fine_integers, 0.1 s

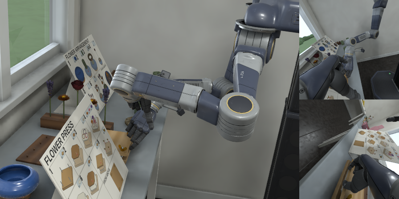R 435 157 45, 44 7 -90, -15 99 0, 23, tips 14 20 124, 15 73 125, 6 44 74, -10 40 66, -22 39 60. L 355 281 225, -29 -31 -91, -37 91 -19, 72, tips 15 12 123, 15 -106 124, 7 -44 74, -10 -40 66, -22 -39 60. Base. Camera 73 1392 730, 23 -90 -37, -96 -28 9
43521,15739,4497,-2001,26734,475,2306,1414,2042,12419,1495,7332,12547,641,4363,7404,-979,4043,6614,-2155,3876,5960,35534,28060,22503,4868,-27284,3673,7154,1478,1183,12279,1508,-10577,12360,655,-4365,7435,-999,-4044,6599,-2166,-3946,5974,0,0,0

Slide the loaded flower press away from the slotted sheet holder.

44425,15780,4527,-1966,26700,481,2294,1180,2042,12402,1495,7331,12447,636,4364,7369,-981,4047,6630,-2120,3876,5918,35562,28071,22487,4868,-27280,3673,7167,1483,1195,12275,1510,-10597,12394,655,-4369,7412,-999,-4045,6571,-2148,-3948,5983,0,0,1
